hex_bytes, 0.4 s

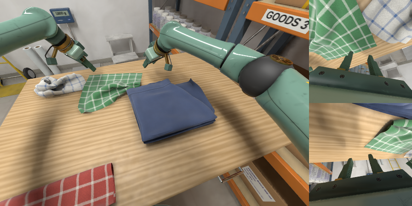R -26 315 527, -41 79 46, -75 -1 -66, 47. L -316 316 495, 22 93 30, -82 1 58, 44. Base. Head 0 50. Camera 1192, 0 77 64, 100 0 0

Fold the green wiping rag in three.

80080080080080080093C87397C96882B7AC86898B800800800800800
